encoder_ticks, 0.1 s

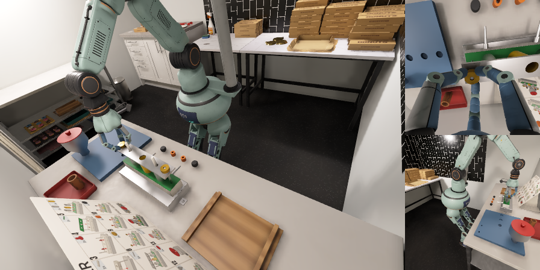R joints -7 21 105 -1 47 -47, 458 58 962, -1 0 -100, 57 82 -1, 21, tips 0 -19 146, 17 4 145, -13 15 145. Torso joints 270. Base. Camera 616 687 1397, -52 -56 -65, -62 77 -17
1967,2284,3240,2031,2581,1509,21,0,-19,146,17,4,145,-13,15,145,270,0,0,2048

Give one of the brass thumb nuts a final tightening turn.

1969,2283,3239,2031,2582,1509,8,0,-17,145,13,3,144,-11,12,144,270,0,0,2048
